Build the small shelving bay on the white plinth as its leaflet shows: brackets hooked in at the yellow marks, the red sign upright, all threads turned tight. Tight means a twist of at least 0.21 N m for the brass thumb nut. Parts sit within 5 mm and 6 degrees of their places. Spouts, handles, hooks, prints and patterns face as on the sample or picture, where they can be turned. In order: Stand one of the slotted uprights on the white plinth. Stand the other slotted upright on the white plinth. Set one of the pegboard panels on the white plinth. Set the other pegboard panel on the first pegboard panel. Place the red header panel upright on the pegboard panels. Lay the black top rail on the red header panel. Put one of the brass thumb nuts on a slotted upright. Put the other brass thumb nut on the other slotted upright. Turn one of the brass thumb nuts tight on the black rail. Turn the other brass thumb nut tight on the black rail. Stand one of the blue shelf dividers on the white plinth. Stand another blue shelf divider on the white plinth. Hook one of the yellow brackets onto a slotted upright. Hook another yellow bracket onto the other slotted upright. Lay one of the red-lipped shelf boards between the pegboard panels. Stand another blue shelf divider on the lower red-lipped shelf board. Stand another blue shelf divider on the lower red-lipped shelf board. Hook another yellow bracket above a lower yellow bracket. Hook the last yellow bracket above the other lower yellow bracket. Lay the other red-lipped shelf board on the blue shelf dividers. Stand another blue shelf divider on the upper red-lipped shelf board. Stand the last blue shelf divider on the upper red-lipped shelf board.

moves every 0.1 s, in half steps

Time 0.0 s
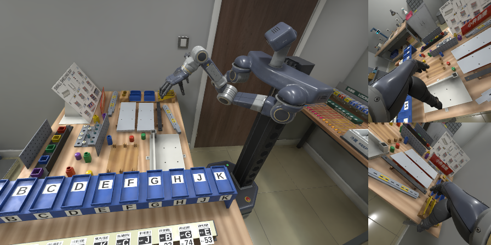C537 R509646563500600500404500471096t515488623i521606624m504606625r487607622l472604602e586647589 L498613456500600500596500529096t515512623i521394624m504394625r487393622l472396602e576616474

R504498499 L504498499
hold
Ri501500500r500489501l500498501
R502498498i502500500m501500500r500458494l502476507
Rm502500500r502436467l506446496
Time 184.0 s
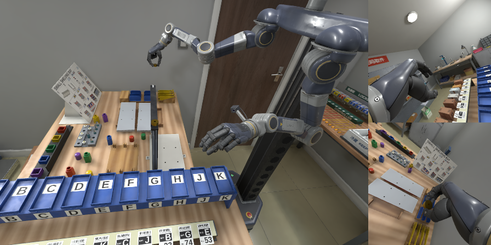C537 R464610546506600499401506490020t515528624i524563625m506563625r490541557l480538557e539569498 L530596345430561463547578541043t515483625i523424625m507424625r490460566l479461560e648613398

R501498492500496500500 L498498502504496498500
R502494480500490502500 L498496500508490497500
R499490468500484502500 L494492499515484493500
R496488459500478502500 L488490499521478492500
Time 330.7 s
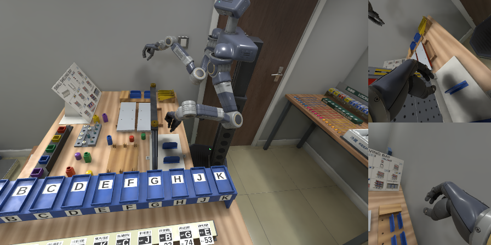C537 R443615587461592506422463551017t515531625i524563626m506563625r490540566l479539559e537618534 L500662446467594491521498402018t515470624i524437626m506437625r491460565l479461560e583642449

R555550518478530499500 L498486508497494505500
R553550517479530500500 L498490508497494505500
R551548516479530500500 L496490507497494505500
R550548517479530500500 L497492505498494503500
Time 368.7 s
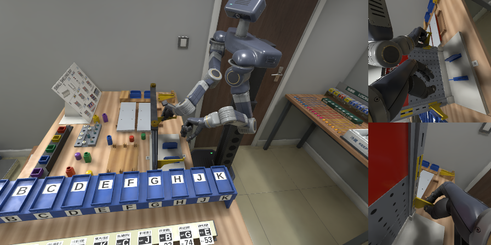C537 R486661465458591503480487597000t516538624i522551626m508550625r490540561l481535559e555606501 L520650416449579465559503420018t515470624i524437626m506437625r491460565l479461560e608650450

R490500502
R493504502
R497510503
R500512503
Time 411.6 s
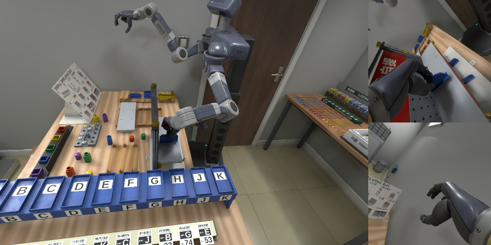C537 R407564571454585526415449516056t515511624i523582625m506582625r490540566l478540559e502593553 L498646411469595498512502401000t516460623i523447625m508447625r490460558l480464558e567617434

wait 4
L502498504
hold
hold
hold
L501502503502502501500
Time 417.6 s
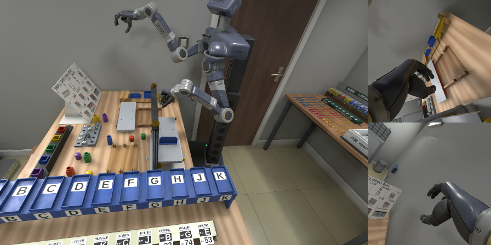C537 R407564571454585526415449516056t515511624i523582625m506582625r490540566l478540559e503592553 L482652491447584489524503403018t515470625i523437625m506437625r490460566l479461559e577649471

L458534592502500501500
L454534591503502499500
L452534590e443532552
L450536589502502497500e441534574
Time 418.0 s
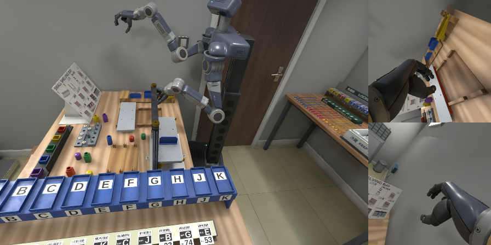C537 R407564571454585526415449516056t515511624i523582625m506582625r490540566l478540559e503592553 L472660510447584491523504403018t515470625i523437625m506437625r490460566l479461559e568655478

L446534589e441530597
L444534588502502497500
L445532586502502494500e444508652
L444530588500502493500e445490643
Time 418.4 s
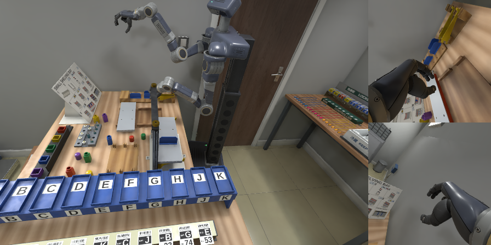C537 R407564571454585526415449516056t515511624i523582625m506582625r490540566l478540559e503592553 L459668529451587493522504403018t515470625i523437625m506437625r490460566l479461559e555659505

L439524585500502493500e444478621
L438524586502502494500e443470601
L436522582502502494500
L436518582500504493500
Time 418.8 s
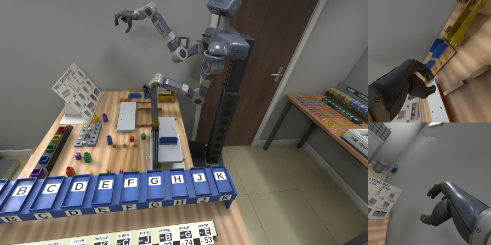C537 R407564571454585526415449516056t515511624i523582625m506582625r490540566l478540559e503593553 L445673548456590494521503402018t515470625i523437625m506437625r490460566l479461559e543653528

L435514584501504491500
L432512585501504491500
L433510583501504491500e427444548
L434508581499502490500e424438542
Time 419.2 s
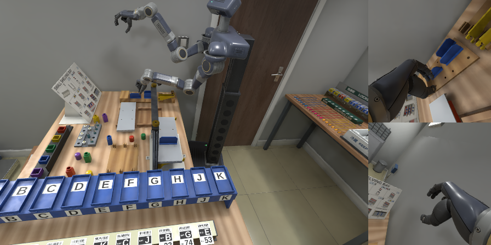C537 R407564571454585526416449516056t515511624i523582625m506582625r490540566l478540559e503592553 L430676566463593495517501402018t515470625i523437625m506437625r490460566l479461559e527643540

L435504580500502488500
L443504571501502491500
L461508551502502494500
L479514529
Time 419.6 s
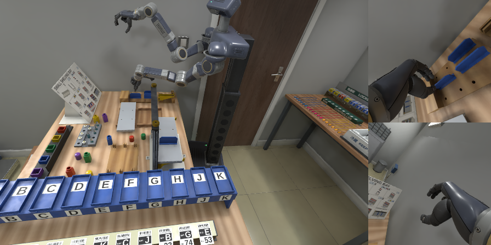C537 R406564571454585526415449516056t515511624i523582625m506582625r490540566l478540559e503593553 L419678579469595495516500401018t515470625i523437625m506437625r490460566l479461559e512630544

L493512512
hold
hold
hold
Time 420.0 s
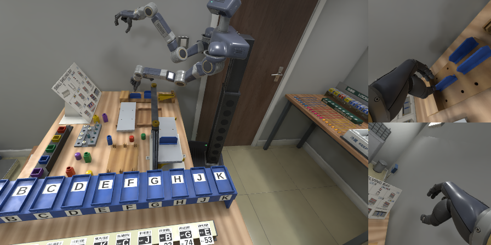C537 R407564571454585526415449516056t515511624i523582625m506582625r490540566l478540559e503593552 L418679580469595495516500401018t515470625i523437625m506437625r490460566l479461559e510629543

hold
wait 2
L504500498
hold
hold
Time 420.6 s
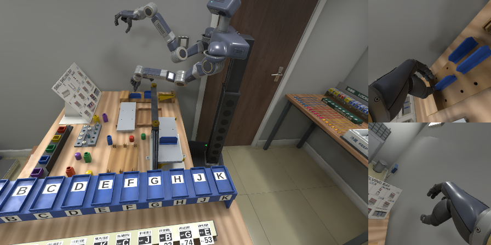C537 R407564571454585526415449516056t515511624i523582625m506582625r490540566l478540559e503593553 L418679580469595495516500401018t515470625i523437625m506437625r490460566l479461559e511630543

hold
L502514497501500498500
L502530497
L500534496498500499500
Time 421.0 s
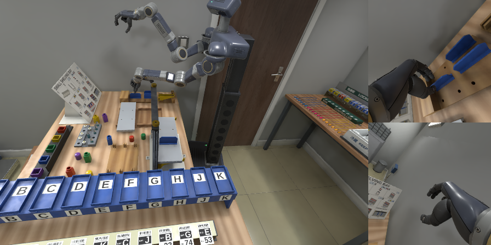C537 R407564571454585526415449516056t515511624i523582625m506582625r490540566l478540559e503593553 L418683580470595495516500401018t515470625i523437625m506437625r490460566l479461559e510630542

L502530497
L503526499
L504524500
L503514499
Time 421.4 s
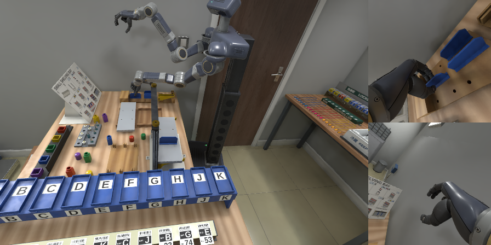C537 R407564571454585526415449516056t515511624i523582625m506582625r490540566l478540559e503593553 L418689579470595495516500401018t515470625i523437625m506437625r490460566l479461559e509631541

hold
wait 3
Lt500495500i500503501m500503501
Lt500494500i500504501m500504501
Lt500494500i500505500m500505500
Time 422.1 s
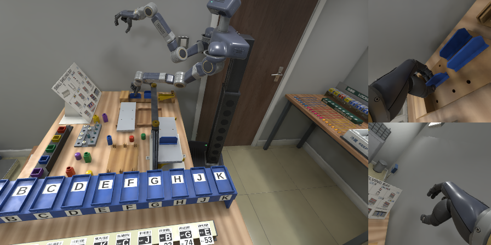C537 R407564571454585526415449516056t515511624i523582625m506582625r490540566l478540559e503593553 L418689579470595495516500401012t515466625i523439626m506439626r490460566l479461559e509631541

Lt500495500i500507500m500506500
Lt500495500i500507500m500506500
Lt500495500i500507500m500505500
Li500503499m500505500
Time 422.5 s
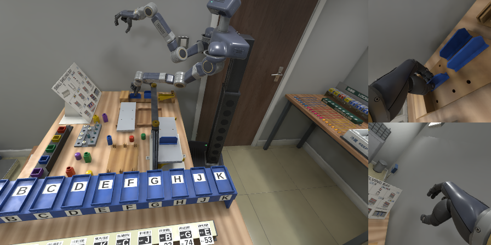C537 R407564571454585526415449516056t515511624i523582625m506582625r490540566l478540559e503593553 L418689579470595495516500401002t515462625i524445627m506445626r490460566l479461559e509631541

Lt501489496i499507497m500505497r500500499l500500499
Lt502479490i497512494m499509494r500500497l501500497
Lt504470485i496514493m499511492
Lm499510494r500500497
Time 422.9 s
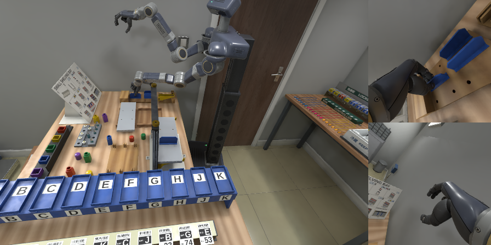C537 R407564571454585526415449516056t515511624i523582625m506582625r490540566l478540559e503593553 L418689580470595495516500401000t515460624i524447626m506447625r490460564l479461557e509631541

Lt504471487i496516493m499512494r500500497l501499497
Lt504472487r500500497
Lr500500497
Lr500500497l500500498
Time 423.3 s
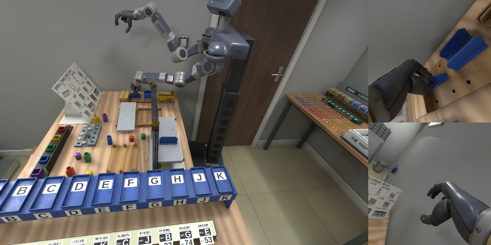C537 R407564571454585526415449516056t515511624i523582625m506582625r490540566l478540559e503593553 L418690579470595495516500401000t514460624i521446626m505446625r491460560l479460554e509631541

Ll501502502
hold
hold
Ll501501503
Ll502501502
Ll502501502
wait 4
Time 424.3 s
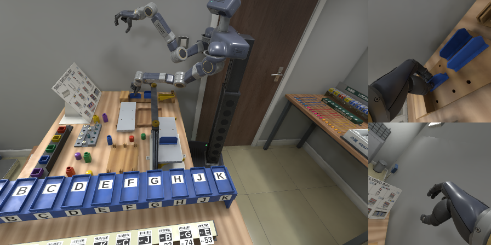C537 R407564571454585526415449516056t515511624i523582625m506582625r490540566l478540559e503593553 L418689579470595495516500401000t514460624i521446626m505446625r491460559l481463558e509631541

L503484499
L503468499
L503446499
L507434493e505488518
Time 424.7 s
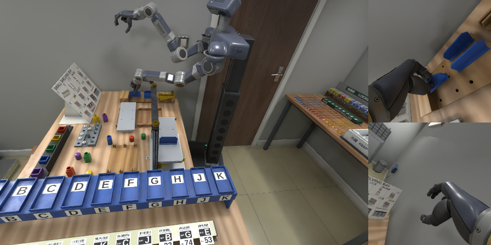C537 R407564571454585526415449516056t515511624i523582625m506582625r490540566l478540559e503593553 L418683579470595495516500401000t514460624i521446626m505447625r491460559l481463558e510630542

L529446466502498504500
L551468435506498509500
L565482416507496511500
L568486411504496512500
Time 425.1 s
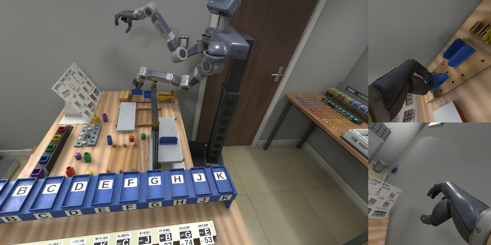C537 R407564571454585525415449516056t515511624i523582625m506582625r490540566l478540559e503592553 L427674567464593498518504402000t514460624i521446626m505447625r491460559l481463558e522639542

L572486413504496512500e569554466
L571484415505496510500e567546462
L572480416504496509500e559542455
L571476417504496509500
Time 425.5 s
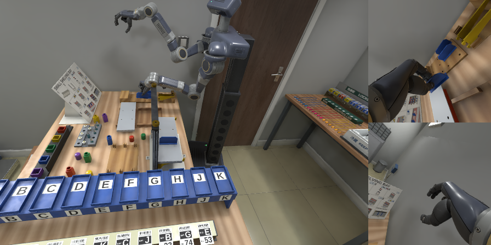C537 R407564571454585526415449516056t515511624i523582625m506582625r490540566l478540559e503592553 L442670549456590500520509402000t514460624i521446626m505447625r491460559l481463558e537650533

L573472418503496507500
L573468418503498507500
L572466420503498507500
L571466422502498504500e546520420
